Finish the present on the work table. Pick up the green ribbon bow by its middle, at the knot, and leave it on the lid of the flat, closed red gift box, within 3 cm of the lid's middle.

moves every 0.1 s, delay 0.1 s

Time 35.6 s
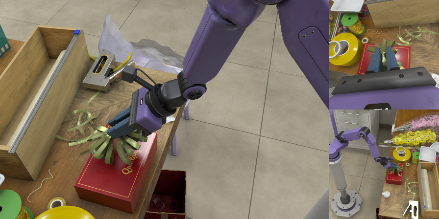C549 R471645355425566502503500600016e534542338

R500533495500495499500
R501527497500497499500
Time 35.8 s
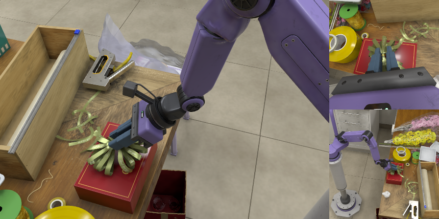C549 R471653354425566498498500600016e529549342

R500520499
R500513501
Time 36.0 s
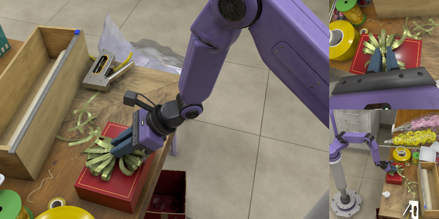C549 R471659353425566497496500600016e526556344

R500508500
R500505500
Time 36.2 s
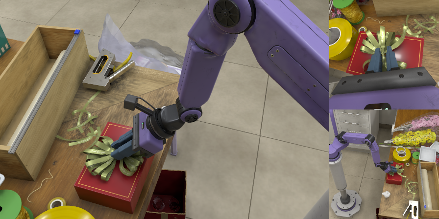C549 R471661354425567497496500600016e526557345

R500502500
hold
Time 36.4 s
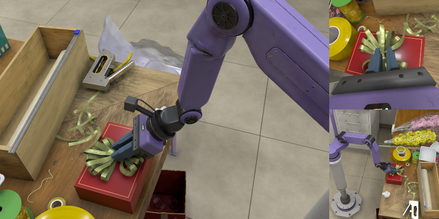C549 R471662353425567497496500600016e526558345

hold
hold
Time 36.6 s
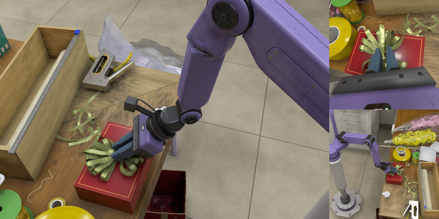C549 R471662354425567497496500600016e526558345

hold
hold
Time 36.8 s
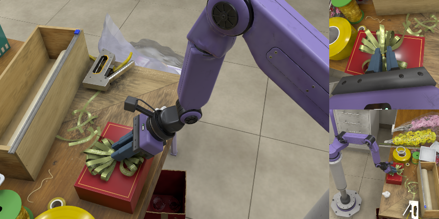C549 R471662354425567497496500600016e526558345

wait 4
R500500500500499500520
hold
hold
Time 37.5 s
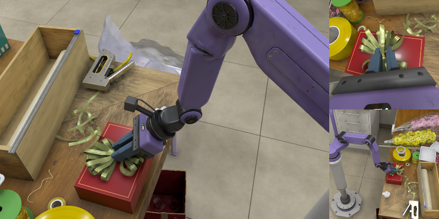C549 R471662354426567497496500600016e526558345

hold
hold
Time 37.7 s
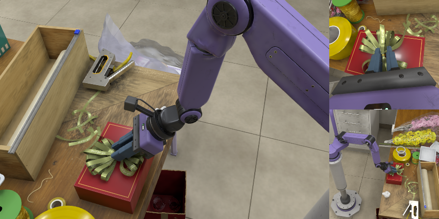C549 R471662354426567497495500600018e526558345

hold
hold
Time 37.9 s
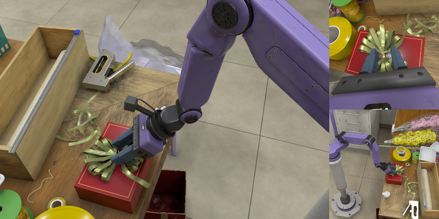C549 R471662354426567497495500600036e526558345

R501494500
R503486500500500500510
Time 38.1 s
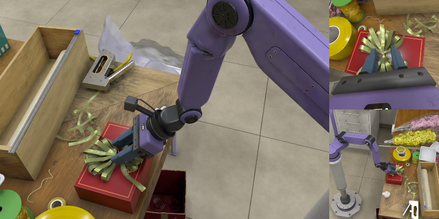C549 R471661353426567497495500600036e526557345

R507477501
R510469501500501500540
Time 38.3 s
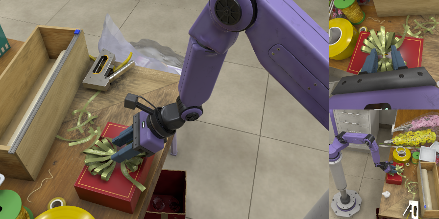C549 R472657353426567497495500600036e528552344

R513462501500500500540
R516458501500500500531
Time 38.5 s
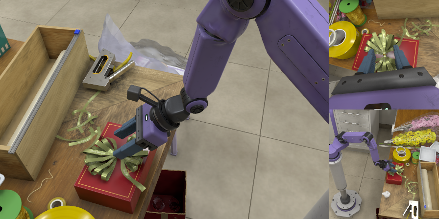C549 R475650354425567497496500600075e533545342

R516462501
R513470500
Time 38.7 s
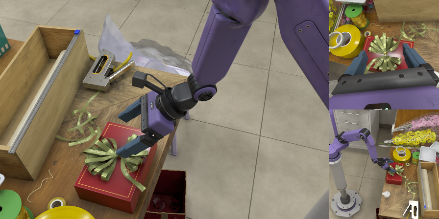C549 R477642354425567497496500600094e536540341

R508483500
hold
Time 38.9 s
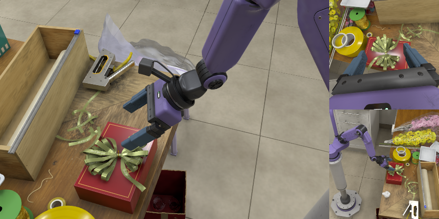C549 R481635354426567497496500600094e540534339

R500500500
hold
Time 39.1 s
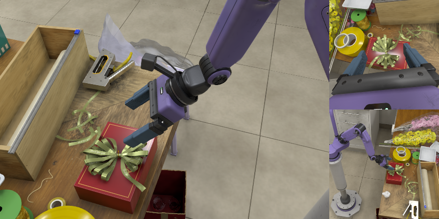C549 R481634354426567497496500600094e541533338

hold
hold
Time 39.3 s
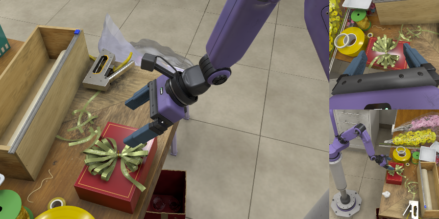C549 R481634354426567497496500600094e541533338

hold
hold
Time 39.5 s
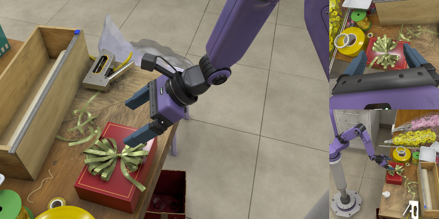C549 R481634354425567497496500600094e541533338

hold
hold
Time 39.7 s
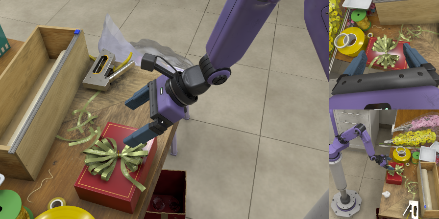C549 R481634354425567497496500600094e541533338

done
